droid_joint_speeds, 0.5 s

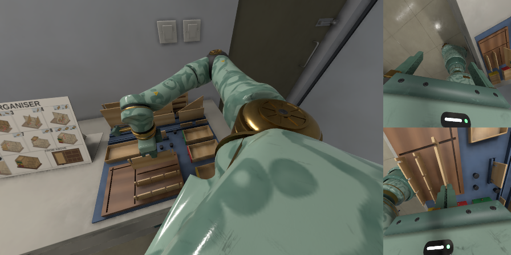R joints 98 60 -102 132 -127 97 -2, 362 -237 124, 1 0 -100, 70 -71 0, 3. L joints 142 48 -110 112 160 -113 97, 402 219 361, 0 0 -100, 0 -100 0, 110. Torso joints 326. Base. Head -62 46. Camera 109 -71 543, 33 -61 -72, -88 -48 0

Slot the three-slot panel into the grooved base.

[-0.09, -0.01, -0.04, 0.04, -0.09, -0.05, 0.10, 1.00, 0.00, 0.00, 0.00, 0.00, 0.00, 0.00, 0.00, 0.00, 0.000, 0.000, 0.000, 0.000, 0.00, 0.00]
